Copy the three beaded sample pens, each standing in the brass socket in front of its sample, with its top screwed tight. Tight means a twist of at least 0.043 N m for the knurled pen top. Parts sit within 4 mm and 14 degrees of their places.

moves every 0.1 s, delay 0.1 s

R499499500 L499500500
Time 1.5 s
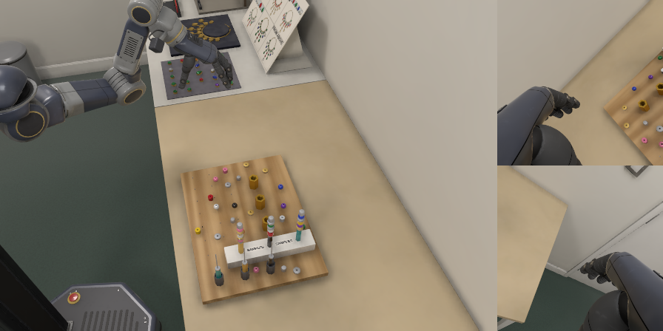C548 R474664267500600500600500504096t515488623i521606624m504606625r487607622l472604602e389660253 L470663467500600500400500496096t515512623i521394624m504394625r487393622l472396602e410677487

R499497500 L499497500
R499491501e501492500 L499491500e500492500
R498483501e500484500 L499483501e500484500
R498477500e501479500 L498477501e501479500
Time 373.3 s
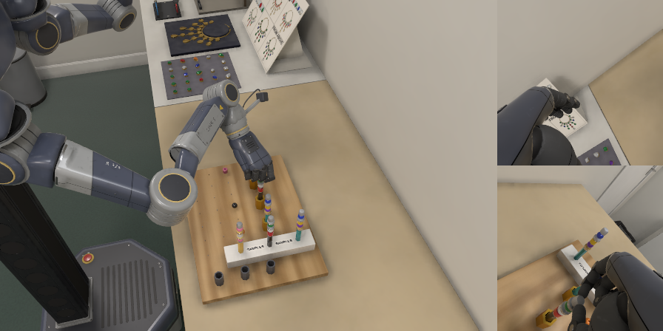C548 R505706424505600500560497420002t517534606i519558608m506545563r490542556l478542551e459659372 L462639536500600500403500477096t515512623i521394624m504394625r487393622l472396602e398653544

R500500499500515500500t502508496i501491495r500501500l500500501e502497514
R500500499500529500500t503511495i502489494
R500500500500533500500i502489493e505487531
R500500500500531500500t503512494i503488493l501500500e508475526
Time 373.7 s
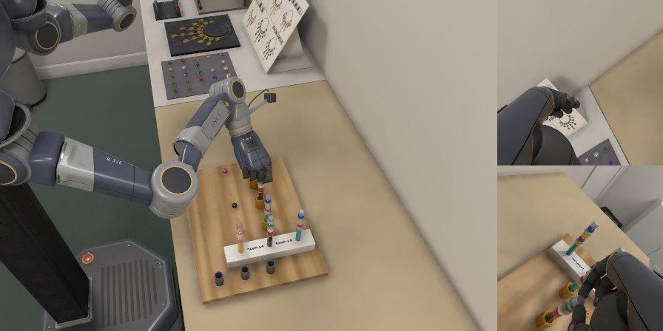C548 R505706424505600499541497409002t517534606i518558608m506545563r490543556l478542551e460659378 L461639536500600500403500477096t515512623i521394624m504394625r487393622l472396602e398653544

R500500499500519500500m500500499
R500500499501507500500
Ri495488492e501496502
hold
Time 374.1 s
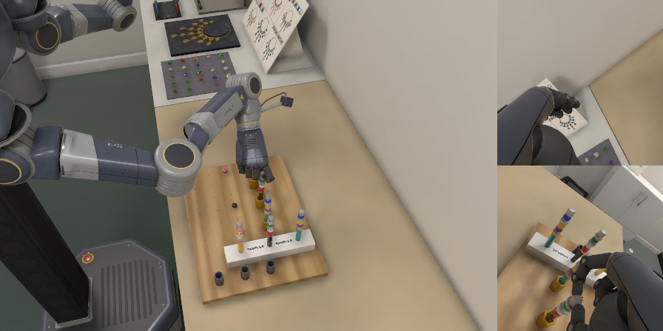C548 R505706424504600498512497401001t518534606i528556608m506545563r490543556l478542551e462653385 L461639536500600500403500477096t515512623i521394624m504394625r487393622l472396602e398653544

hold
hold
hold
R499500498500507500500e501494507
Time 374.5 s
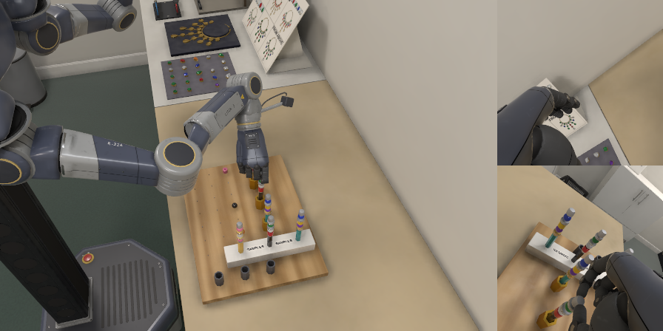C548 R505706424504600498512498401002t516535606i520558608m506545562r490543556l478542551e462651385 L462639536500600500403500477096t515512623i521394624m504394625r487393622l472396602e398653544

R499500499500514500500t505512494e502489515
R500500499500517500500e501488517
R500500499500516500500e500489515
R500500499500510500500
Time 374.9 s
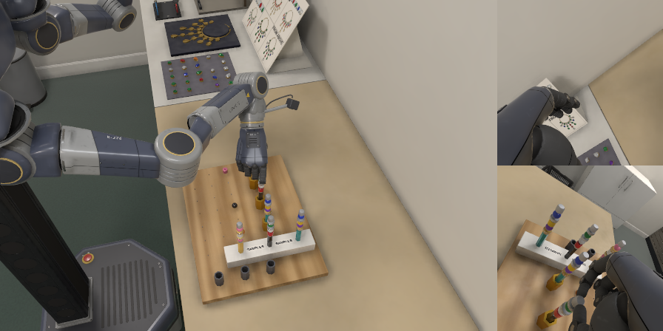C548 R505706424504600497495497400002t516534606i520558608m506545562r490543556l478542551e462648389 L461639536500600500403500477096t515512623i521394624m504394625r487393622l472396602e398653544

hold
hold
hold
R499500498500507500500e499497507
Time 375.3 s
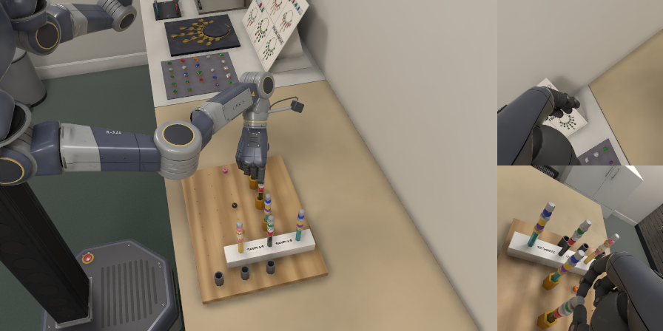C548 R505706424504600496486497401002t516534606i520558608m506545562r490543556l478542551e462646391 L461639536500600500403500477096t515512623i521394624m504394625r487393622l472396602e398653544

R499500498500515501500t507512494e498492515
R499500499500517501500e497491518
R499500499501516500500
R499500499501510500500e498496511
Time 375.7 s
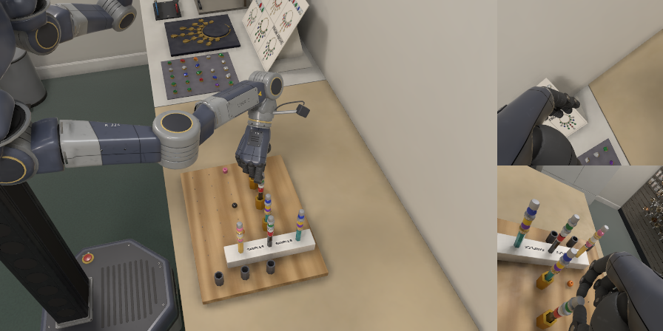C548 R505706424502600496467497406002t516534606i520558608m506545562r490543556l478542551e462644396 L461639536500600500403500477096t515512623i521394624m504394625r487393622l472396602e398653544

hold
R500500498500501500500
hold
hold
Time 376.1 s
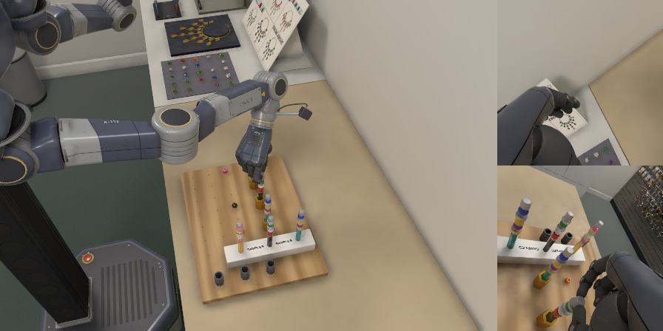C548 R505706424502600496461497408002t517534606i520558608m506545562r490543556l478542551e462642398 L461639536500600500403500477096t515512623i521394624m504394625r487393622l472396602e398653544

Rt505510495i500490494
R499500498500498500500t502503499i500496499
R499500498500487500500t500499500i500501500
R499501498501475500500t500498500i501502500
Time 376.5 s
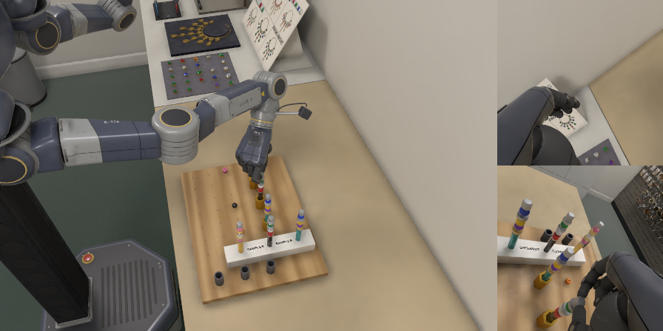C548 R505705424502600496465497406002t517534606i519558608m506545562r490543556l478542551e462642398 L462639536500600500403500477096t515512623i521394624m504394625r487393622l472396602e398653544

R500501497501463500500t500496500i501504500
R500500497500454500500t500495500i501504500e506489465
R499499498500451500500t500495500i499506500m500499505r500499502l501498502
R498499498500452500500t501499500i498504500m500499506r500498506l501497503
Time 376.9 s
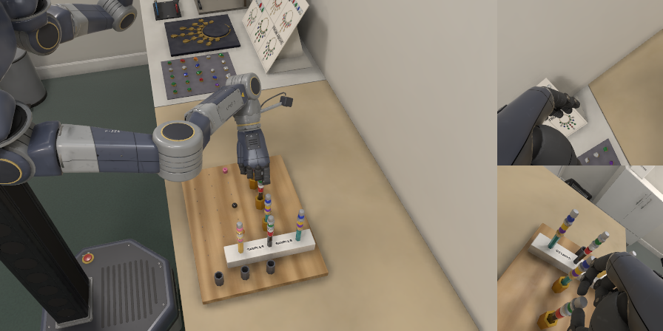C548 R506706424505600499534497406010t517528606i521563608m506544563r490543557l479541552e465638380 L462639536500600500403500477096t515512623i521394624m504394625r487393622l472396602e399653544

R499499498500460500500m500501507r500499505l500498505e499488466
R499500498500469500500i498500499m500500506r500499503
R499500499501483500500m500500505r500500502l500499503
R499500500501495500500m500499504l500500502
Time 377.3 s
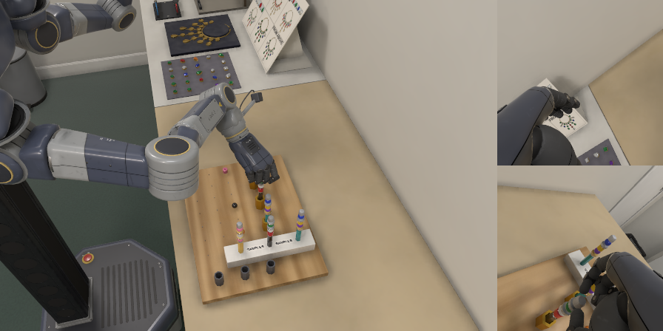C548 R505706423505600501573497431011t517529606i518565608m506544571r490541562l478539556e465635370 L462639536500600500403500477096t515512623i521394624m504394625r487393622l472396602e398652544

Rr500500502
Rr499500502l500500502
hold
Rr500500502
R500499499
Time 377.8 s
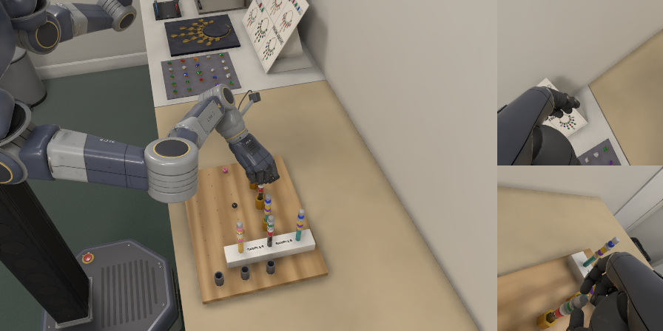C548 R505706424505600501574497432010t518529606i518565607m506543574r490541564l478539559e464635368 L462639536500600500403500477096t515512623i521394624m504394625r487393622l472396602e398653544

Rr500499501
Rr500499501
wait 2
Rt500505500i501495500
hold
